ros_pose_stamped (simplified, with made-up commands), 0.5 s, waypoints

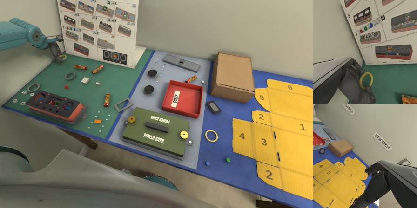R 315 -453 312, 0 0 -100, 100 0 0, 96, tips 15 -12 123, 21 106 124, 4 106 125. L 552 674 26, 3 -2 -100, -70 -72 0, 24, tips 16 -20 107, 17 -73 108, 6 -45 63. Base. Head 18 57. Camera 158 22 470, 52 17 -84, 31 -95 0
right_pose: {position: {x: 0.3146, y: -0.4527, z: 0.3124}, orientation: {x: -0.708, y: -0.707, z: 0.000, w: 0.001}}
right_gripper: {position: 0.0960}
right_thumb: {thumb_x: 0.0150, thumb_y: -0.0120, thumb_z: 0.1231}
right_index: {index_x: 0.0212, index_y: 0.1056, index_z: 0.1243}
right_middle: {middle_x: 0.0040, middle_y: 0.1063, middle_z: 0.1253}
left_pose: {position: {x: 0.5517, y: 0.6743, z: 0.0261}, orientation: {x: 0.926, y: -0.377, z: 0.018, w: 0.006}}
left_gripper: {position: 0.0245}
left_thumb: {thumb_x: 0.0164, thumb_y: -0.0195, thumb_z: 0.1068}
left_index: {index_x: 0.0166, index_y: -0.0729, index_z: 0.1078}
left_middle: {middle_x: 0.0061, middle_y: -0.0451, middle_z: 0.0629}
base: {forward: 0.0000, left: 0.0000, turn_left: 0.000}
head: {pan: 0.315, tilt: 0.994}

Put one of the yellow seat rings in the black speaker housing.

right_pose: {position: {x: 0.3144, y: -0.4529, z: 0.3126}, orientation: {x: -0.708, y: -0.707, z: 0.000, w: 0.001}}
left_pose: {position: {x: 0.4871, y: 0.6456, z: 0.0756}, orientation: {x: 0.883, y: -0.469, z: 0.020, w: 0.009}}
left_gripper: {position: 0.0093}
left_thumb: {thumb_x: 0.0162, thumb_y: -0.0258, thumb_z: 0.1048}
left_index: {index_x: 0.0177, index_y: -0.0656, index_z: 0.1050}
left_middle: {middle_x: 0.0061, middle_y: -0.0443, middle_z: 0.0636}
